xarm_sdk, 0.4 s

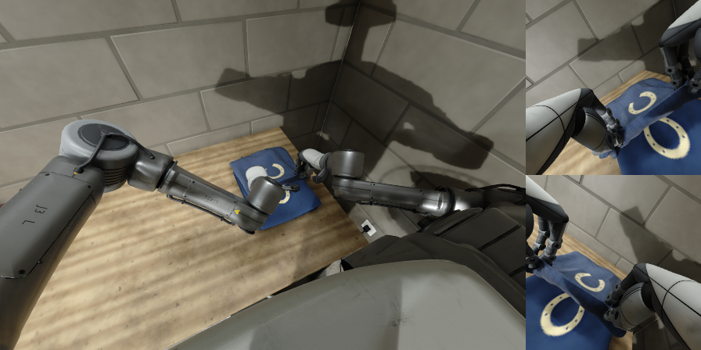R 500 -358 141, 18 10 -98, 98 6 19, 1, tips 16 36 134, 26 53 135, 7 54 137, -11 52 131. L 502 -195 140, 18 -10 -98, -98 7 -19, 1, tips 16 -36 135, 25 -52 135, 7 -55 137, -11 -52 131. Base. Head -24 52. Camera 124 -34 728, 57 -25 -79, -41 -91 0
right.set_servo_cartesian([500.0, -358.0, 140.8, 169.2, -5.0, 94.2])
right.set_gripper_position(9)
right.move_thumb(16.2, 36.1, 134.3)
right.move_index(26.0, 52.6, 135.2)
right.move_middle(7.2, 54.4, 137.1)
right.move_ring(-11.0, 51.5, 131.3)
left.set_servo_cartesian([502.0, -194.9, 140.3, -169.1, -5.0, -95.3])
left.set_gripper_position(9)
left.move_thumb(16.1, -36.4, 134.9)
left.move_index(25.5, -52.1, 135.1)
left.move_middle(7.4, -55.3, 137.1)
left.move_ring(-11.1, -51.6, 131.2)
base.move(0.0, 0.0, 0.0)
head.move(-24.0, 51.6)

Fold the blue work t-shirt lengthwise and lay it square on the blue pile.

right.set_servo_cartesian([484.7, -357.6, 124.3, 169.5, -5.2, 94.2])
right.set_gripper_position(4)
right.move_thumb(22.0, 81.3, 110.4)
right.move_index(17.2, 28.2, 121.4)
right.move_middle(4.8, 38.0, 127.7)
right.move_ring(-11.0, 51.2, 131.2)
left.set_servo_cartesian([486.0, -194.8, 124.2, -169.6, -4.7, -95.8])
left.set_gripper_position(0)
left.move_thumb(23.1, -82.9, 109.4)
left.move_index(17.0, -27.4, 121.2)
left.move_middle(4.9, -38.3, 127.9)
left.move_ring(-11.1, -51.8, 131.3)
base.move(-0.1, 0.0, 0.0)
head.move(-24.0, 51.5)
